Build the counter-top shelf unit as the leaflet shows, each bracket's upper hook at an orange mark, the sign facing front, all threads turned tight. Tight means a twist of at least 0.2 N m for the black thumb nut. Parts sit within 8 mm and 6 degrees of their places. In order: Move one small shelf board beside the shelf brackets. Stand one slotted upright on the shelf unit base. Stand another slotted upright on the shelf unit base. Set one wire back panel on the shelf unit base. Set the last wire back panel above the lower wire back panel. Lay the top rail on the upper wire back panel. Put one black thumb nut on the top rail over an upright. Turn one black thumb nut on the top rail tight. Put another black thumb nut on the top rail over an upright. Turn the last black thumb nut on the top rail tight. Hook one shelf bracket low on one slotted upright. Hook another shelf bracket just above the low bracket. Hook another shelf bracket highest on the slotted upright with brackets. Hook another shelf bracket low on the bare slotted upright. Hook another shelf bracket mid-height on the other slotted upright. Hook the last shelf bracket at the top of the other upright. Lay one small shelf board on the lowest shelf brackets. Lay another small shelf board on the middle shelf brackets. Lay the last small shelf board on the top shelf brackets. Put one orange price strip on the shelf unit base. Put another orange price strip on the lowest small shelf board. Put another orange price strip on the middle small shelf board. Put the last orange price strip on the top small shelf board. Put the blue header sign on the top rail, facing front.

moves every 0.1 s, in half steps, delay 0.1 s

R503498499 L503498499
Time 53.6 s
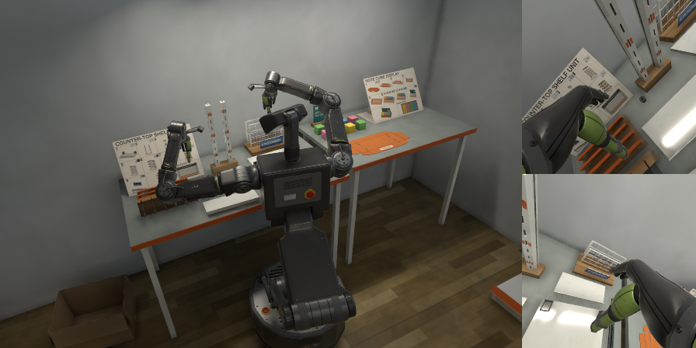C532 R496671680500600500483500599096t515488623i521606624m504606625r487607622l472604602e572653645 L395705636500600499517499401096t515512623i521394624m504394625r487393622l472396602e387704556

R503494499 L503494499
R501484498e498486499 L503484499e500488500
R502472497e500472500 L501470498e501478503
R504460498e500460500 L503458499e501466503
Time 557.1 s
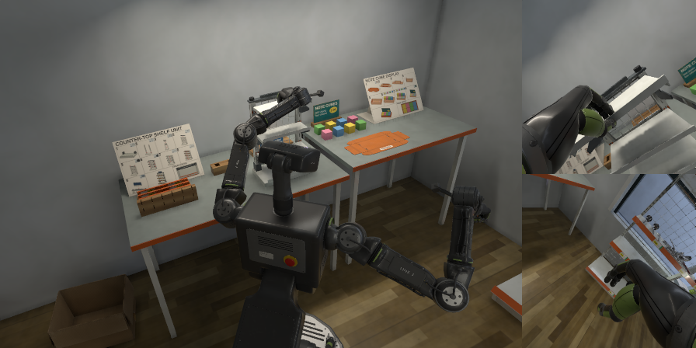C532 R666708486507600505578491562042t515518624i524575625m506575625r490540566l479539559e622716418 L523652647481583553525556421000t515460624i521445625m505447625r487447622l472448610e473649565

L496506505501500502500t500482493m500506497r500503498
L497506502502500503500
L497506502
L495506503501502502500
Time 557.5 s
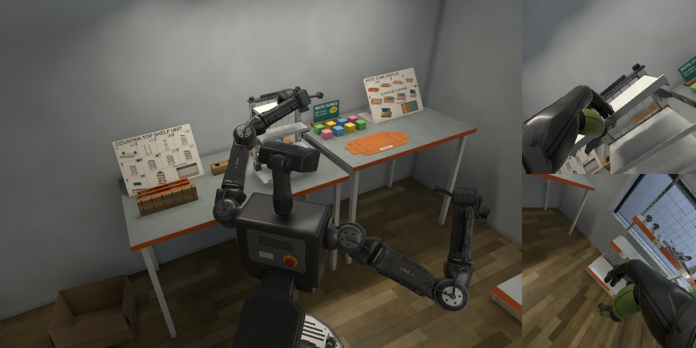C532 R666708486507600505578491562042t515518624i524575625m506575625r490540566l479539559e622716418 L523655648480582553524557421000t515460624i521445625m504447625r487447622l472448610e473650565

L493506504
L493506504503502501500e495498503
L496504505e497498499
L496504505501502502500e498500501
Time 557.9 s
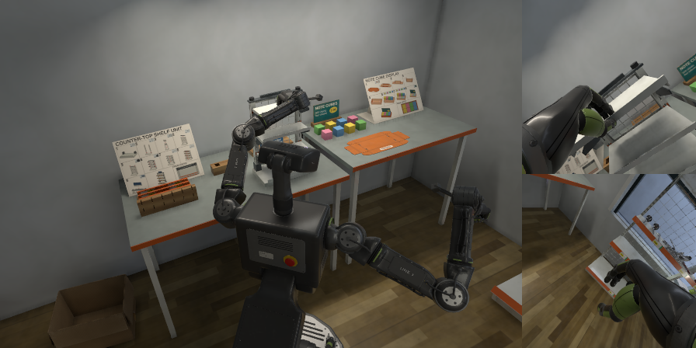C532 R666708486507600505578491562042t515518624i524575625m506575625r490540566l479539559e622716418 L522657649480582554522557421000t515460624i521445625m504447625r487447622l472448610e471650566

L496506505
L493506504
L495504503497500499500
L497504502
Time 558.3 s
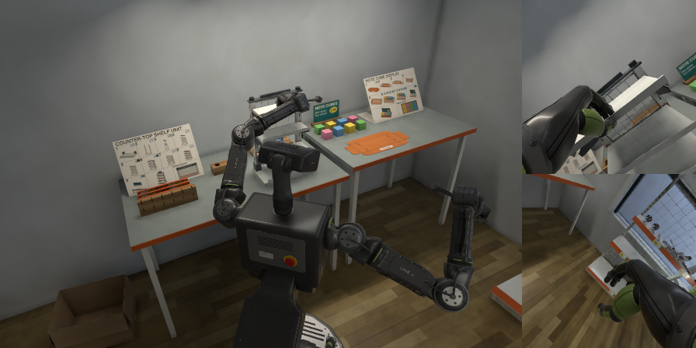C532 R666708486507600505578491562042t515518624i524575625m506575625r490540566l479539559e622715418 L522659651480583553521556420000t515460624i521445625m504447625r487447622l472448610e471651567

L497506499499500498500
L497508499502500499500
L496508498503500501500
L496508498504500502500
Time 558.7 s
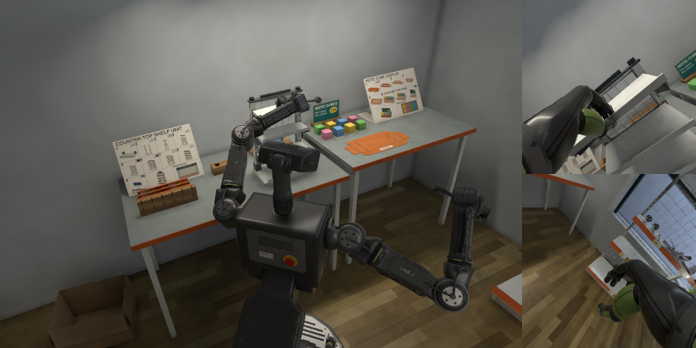C532 R666708486507600505578491562042t515518624i524575625m506575625r490540566l479539559e622715418 L522661651481583553522556420000t515460624i521445625m504447625r487447622l472448610e470652567

L497506499504500502500
L497502499
L498500497503500501500
hold
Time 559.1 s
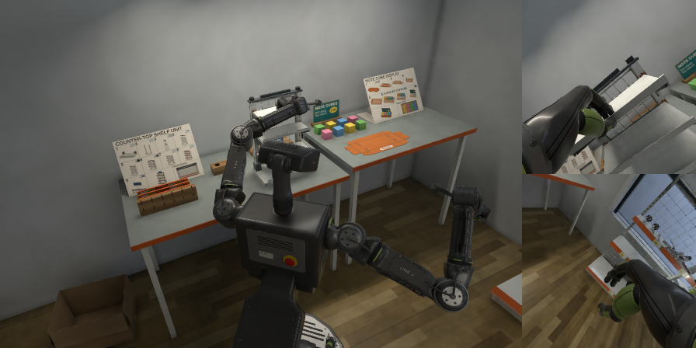C532 R666708486507600505578491562042t515518624i524575625m506575625r490540566l479539559e622715418 L522662651480582554521557421000t515460624i521445625m504447625r487447622l472448610e469653568

L497496499
hold
hold
hold
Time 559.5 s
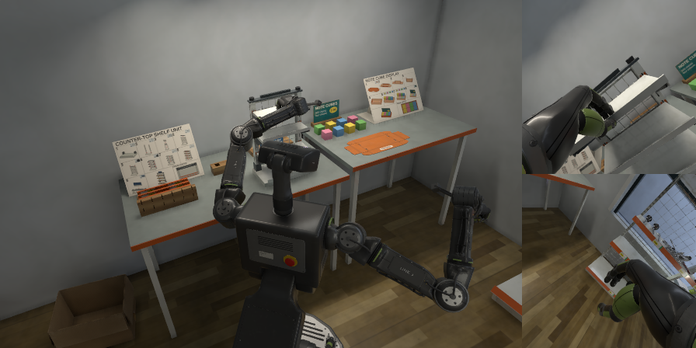C532 R666708486507600505578491562042t515518624i524575625m506575625r490540566l479539559e622715418 L522663651480582554521558421000t515460624i521445625m504447625r487447622l472448610e469653568

hold
L497500499500500500500t500486495i500511496m500504498r500502499
Lt500495499i500504499m500501500r500501500
L497498499t500501500i500499500m500499500r500499500l500499500
Lt500503500i499497500m500497500r500497500l500496500
Lt500505499i499495499m500495499r500495500l500495500
Lt500512500i500488500m500489500r501491499l500484500
Lt499512500i500491500m500490500r501491499l500487500
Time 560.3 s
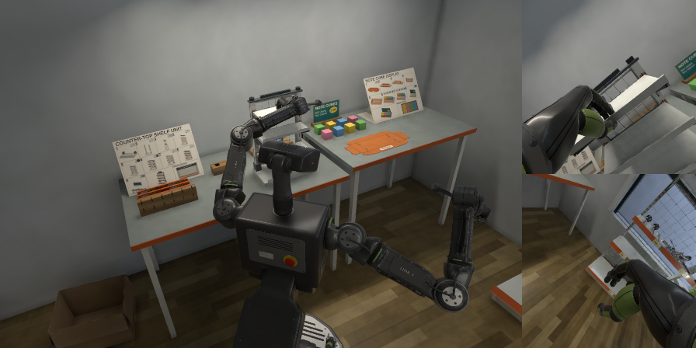C532 R666708486507600506578491562042t515518624i524575625m506575625r490540566l479539559e622715418 L522662651480582554521558421007t515464624i520441625m504443625r487443622l472444610e469653568

Lt500507500r501491500
Lt500502500l501496499
Li500501500
L496496498l500499500
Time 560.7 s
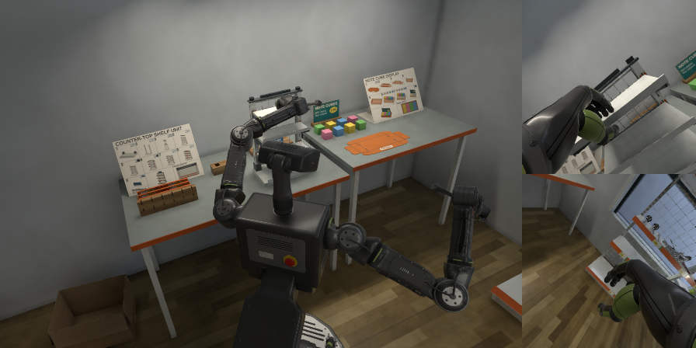C532 R666708486507600505578491562042t515518624i524575625m506575625r490540566l479539559e622715418 L522662651480582554521558421025t515473624i521433625m504434625r488433622l473432609e469653568

L500484493
L504470483
L512468467
L518470454
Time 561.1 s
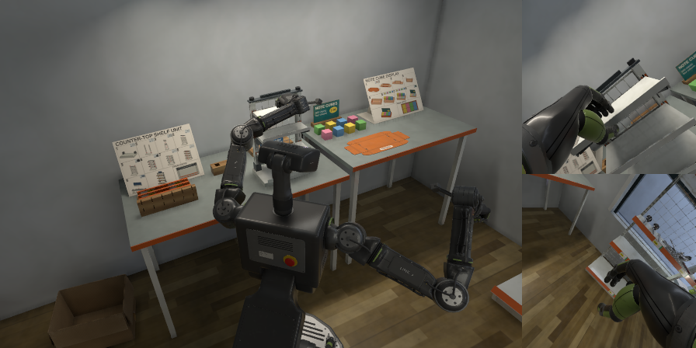C532 R666708486507600505578491562042t515518624i524575625m506575625r490540566l479539559e622715418 L523658647480582554521558421024t515473624i521434625m504434625r488433622l472431609e470650566

L518478454
L513486464e507482484
L506492480
hold
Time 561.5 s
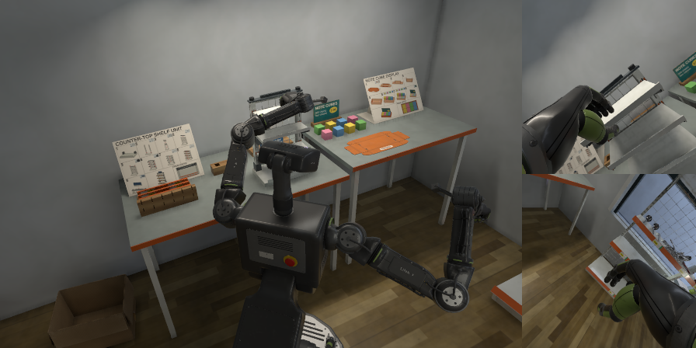C532 R666708486507600505578491562042t515518624i524575625m506575625r490540566l479539559e622716418 L527655639480581555521558421024t515473624i521434625m504434625r488433622l472431609e471647563

hold
hold
Lt500501500i501498500
Lt499509502i501488502m500493501r500505497l500501499
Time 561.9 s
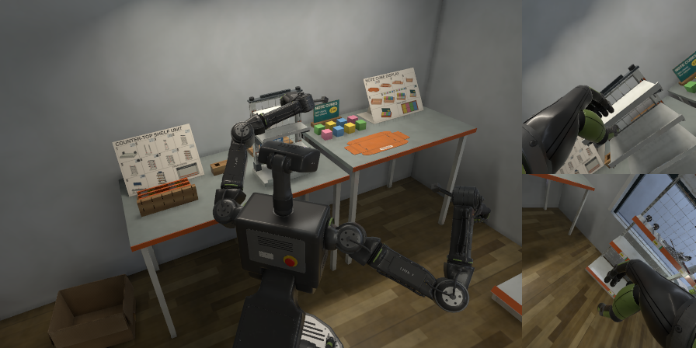C532 R666708486507600506578491562042t515518624i524575625m506575625r490540566l479539559e622716418 L527655639480581554521558421025t515474624i521433626m504434625r488433622l472431609e471647563

Lt499523502i502478502m501480502r501519485l503513495
Lt500533500i502467500m502468502r502529463l506525480
Lt501530497i502471497m502468499r502521454l507527463
Lm501478498r501508461l504516458
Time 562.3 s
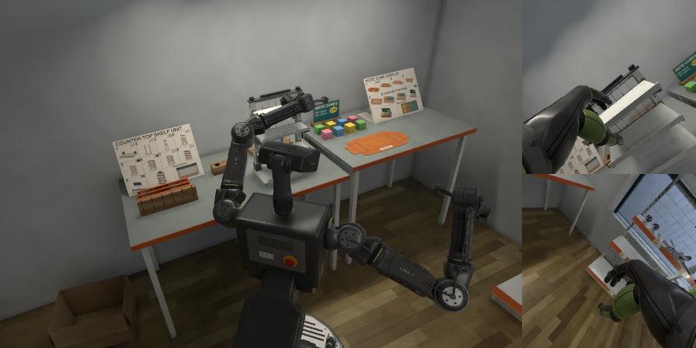C532 R666708486507600506578491562042t515518624i524575625m506575625r490540566l479539559e622716418 L527655639480581554521558421093t515507625i523398626m506400627r490462579l479460581e471647563

Ll501505473
Lt500503499r500498494
Lr500500498
L485498498t500484501i500512501m500512500r500500499l500500497
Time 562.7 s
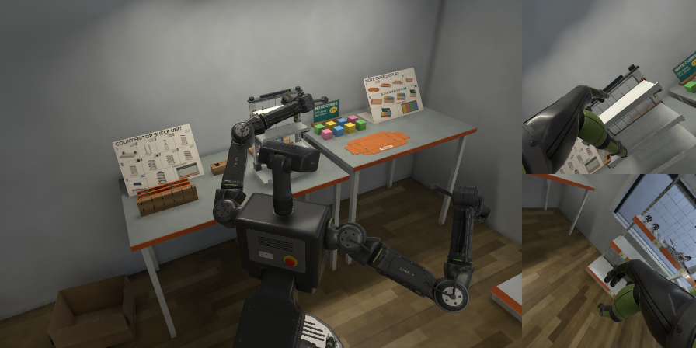C532 R666708486507600506578491562042t515518624i524575625m506575625r490540566l479539559e622716418 L527655639480581554521558421096t515512623i524394624m506394626r490460567l479461563e471647563

L459498495497498499500
L431496491495498496500t500485501i500513501m500511500
L408496488492498495500t500488500i500510500m500511500
L396496487493498497500t499486500i500511500m500512500
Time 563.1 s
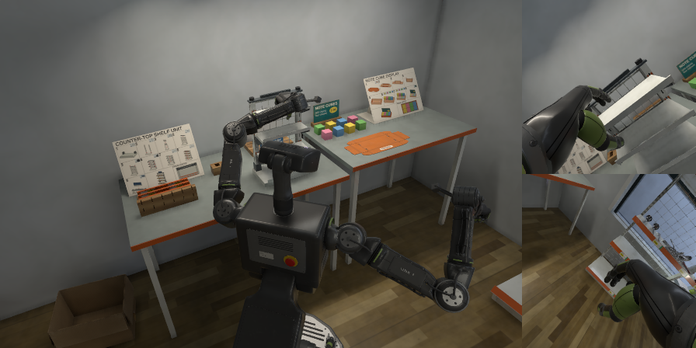C532 R665708486507600506578491562042t515518624i524575625m506575625r490540566l479539559e622716418 L511654637481584551523555420066t515492625i524412626m506410626r490460566l478461560e458646564

L395496485493498497500t500486500i500510500m500512500e403496491
L393500486491498496500t500489500i500510500m500512500e406502488
L394508488491498496500t500491500i500512500m500512500e407512486
L396522491491498496500t500492500i500512500m501513500e410522487
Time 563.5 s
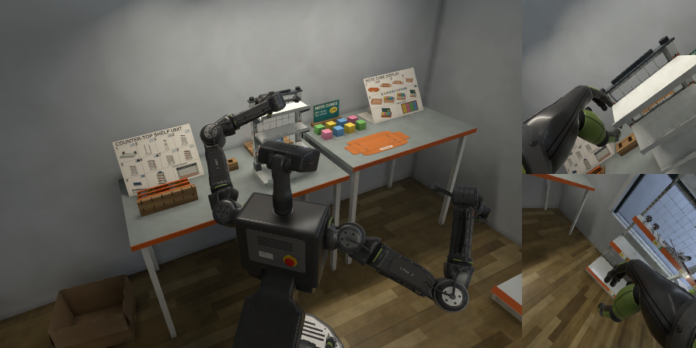C532 R666708486507600506578491562042t515518624i524575625m506575625r490540566l479539559e622716418 L491655634482586547525550417041t515479625i524423626m506423626r490460566l478461560e437647562

L398532494493498497500t500491500i500513500m501513500e412530486
L399540496493498497500t500500499i500502499m500501499e415538484
L404550496493496497500t500494499i500504499m500503499r500500499l500500498e421544483
L406554496492496498500t500501500r500499500l500500499e425548480
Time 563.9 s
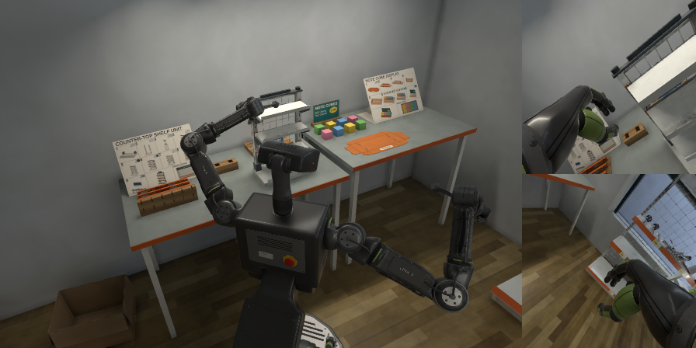C532 R665708486507600506578491562042t515518624i524575625m506575625r490540566l479539559e622716418 L469663633483589543528546416027t515473624i524432625m506431625r490460566l478461560e418656559

L408554495492498498500t500495500i500505500m500506500r500500499e426550475
L408554495492498495500t501493498i499506499m500506499r500500497l501499498e430552470
L406554496493498497500t500497500i500503500m500503500r500500501l501500501
L406554496493498497500t500498500i499500500r500500501l501500500
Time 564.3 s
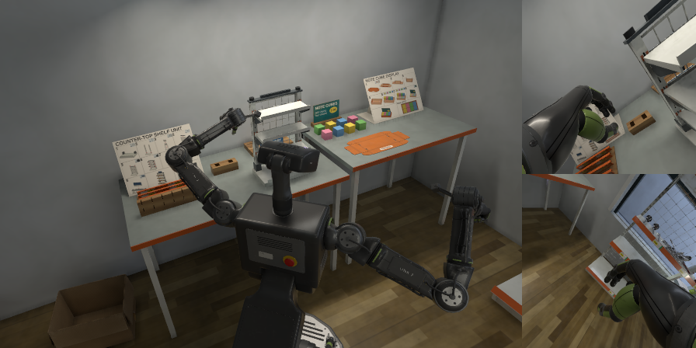C532 R665708486507600506578491562042t515518624i524575625m506575625r490540566l479539559e622716418 L447677631485592537530540414014t516467623i523438625m506438625r490460565l479461559e402667553

L408556495493498497500t499502501i501499501l500500502
L409556497493498497500t500499500i500501500m500501500l500499500
L409556497493498497500t500502500i501499500m500499500l500500501
L409556497493498497500t500497500i500501500m500502500l500500499
